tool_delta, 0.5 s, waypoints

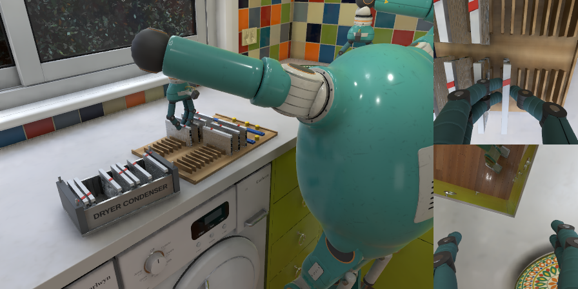R 517 324 1287, -1 100 0, -90 -1 43, 126, tips 0 -75 146, 12 74 147, -12 74 147. L -131 442 1045, 0 100 0, -68 0 -73, 8, tips 0 13 145, 12 -12 147, -12 -12 147. Base. Camera 525, -1 45 89, 100 3 0

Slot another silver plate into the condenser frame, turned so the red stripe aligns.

R500500500500500500500 L500500483500500500492t500486494i500511496m500511496
